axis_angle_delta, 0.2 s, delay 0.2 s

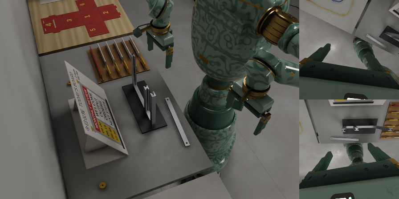R 412 15 402, 0 0 -100, 0 -100 0, 110. L 380 419 440, 0 0 -100, 0 -100 0, 110. Base. Camera 903 704 1155, -35 -54 -77, -84 55 0

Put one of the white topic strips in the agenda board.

right position: -0.4 -1.6 0.0; rotation: -0.02 0.01 -1.00 1.5; gripper: 7.0
left position: 0.0 0.1 0.0
base: 0.0 0.0 0.0
